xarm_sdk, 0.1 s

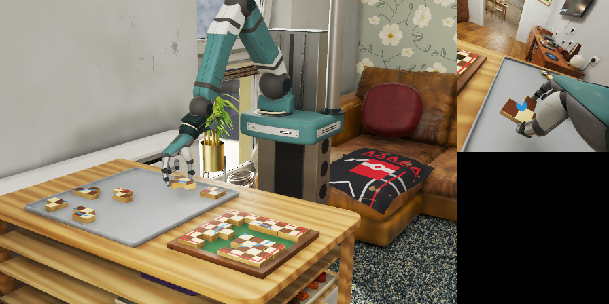R 577 -13 80, 12 25 -96, 91 -42 0, 37, tips 15 10 125, 15 81 125, 7 44 65. Base. Camera 1786 1024 610, -79 -56 -27, -58 82 0
arm.set_servo_cartesian([576.8, -13.2, 80.2, 179.8, -16.3, 65.0])
arm.set_gripper_position(326)
arm.move_thumb(15.3, 10.4, 124.6)
arm.move_index(15.1, 80.7, 125.1)
arm.move_middle(6.5, 43.9, 65.0)
base.move(0.0, 0.0, 0.0)

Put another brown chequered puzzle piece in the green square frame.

arm.set_servo_cartesian([601.1, 56.3, 78.8, 180.1, -16.7, 72.3])
arm.set_gripper_position(193)
arm.move_thumb(15.9, 17.3, 124.4)
arm.move_index(16.2, 74.3, 125.4)
arm.move_middle(6.5, 43.9, 64.9)
